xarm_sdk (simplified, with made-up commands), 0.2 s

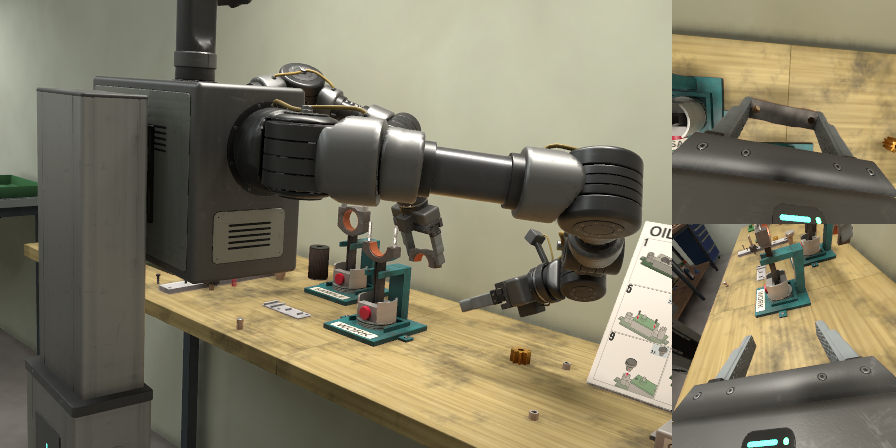R 539 -204 980, -9 89 -45, 99 10 0, 84. L 677 75 994, 38 -2 -93, -6 -100 0, 83. Base. Camera -503 -1024 1343, 63 76 -18, 77 -63 6
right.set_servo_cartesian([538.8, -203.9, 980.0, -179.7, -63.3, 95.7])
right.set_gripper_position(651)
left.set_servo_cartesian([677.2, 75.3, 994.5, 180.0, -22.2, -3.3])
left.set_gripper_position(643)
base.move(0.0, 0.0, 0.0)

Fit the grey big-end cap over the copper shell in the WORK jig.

right.set_servo_cartesian([538.3, -203.8, 980.2, -179.8, -63.2, 95.7])
left.set_servo_cartesian([646.6, 82.5, 1039.7, 179.9, -21.6, -1.0])
left.set_gripper_position(566)
base.move(-0.2, 0.0, 0.0)
